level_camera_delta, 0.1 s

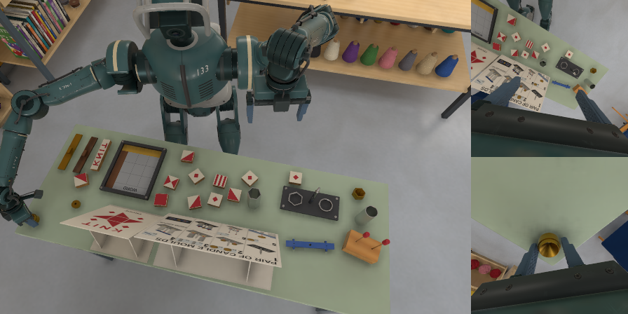R -781 1088 315, -9 99 -9, 68 -1 -74, 46. L 90 596 426, 0 100 0, 100 0 4, 110. Base. Camera 1890, -1 88 47, 100 1 0

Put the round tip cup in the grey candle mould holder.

R500500500500500500456 B500500500
